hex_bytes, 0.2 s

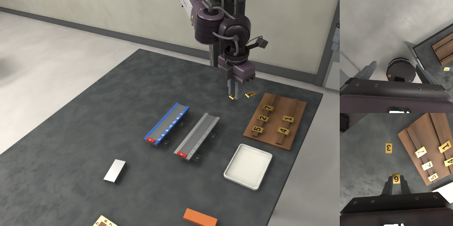R 131 541 647, 0 100 -1, 50 -1 -86, 19. L 494 455 726, 0 100 0, -96 0 -30, 110. Camera 603, -9 68 73, 99 14 0

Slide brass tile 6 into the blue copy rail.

6756E77B17FD801B7ADE97FD7FD7FF800800800000
